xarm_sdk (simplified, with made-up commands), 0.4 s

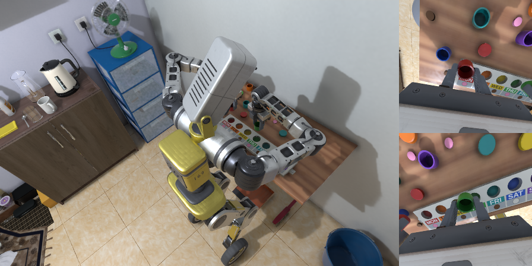R 366 28 89, 0 1 -100, -12 -99 -1, 37. L 367 221 90, 0 0 -100, 10 -99 0, 37. Base. Camera -236 -494 1047, 29 56 -78, 78 -61 -15
right.set_servo_cartesian([366.0, 27.7, 89.3, -179.7, -0.1, -6.9])
right.set_gripper_position(288)
left.set_servo_cartesian([366.8, 220.7, 89.9, 179.9, 0.0, 6.0])
left.set_gripper_position(285)
base.move(0.0, 0.0, 0.0)

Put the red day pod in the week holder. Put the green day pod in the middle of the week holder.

right.set_servo_cartesian([338.1, 8.4, 60.8, -179.8, 0.1, -6.9])
right.set_gripper_position(263)
left.set_servo_cartesian([333.6, 194.6, 60.6, 179.9, 0.2, 6.0])
left.set_gripper_position(264)
